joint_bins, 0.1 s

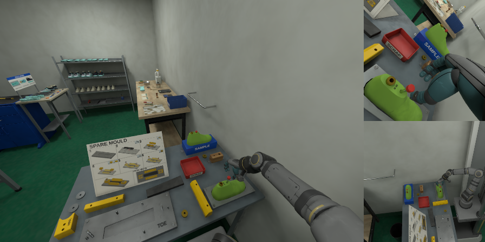R joints 150 39 107 129 -17 37 -37, 316 -225 185, 0 0 -100, 100 1 0, 34, tips 12 16 105, 18 63 106, 4 63 105. Torso joints 576. Base. Camera 24 129 722, 82 -27 -51, -32 -95 0

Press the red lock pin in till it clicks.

128 128 128 128 128 128 128 108 128 128 128 128 128 128 128 128 128 128 128 128 128
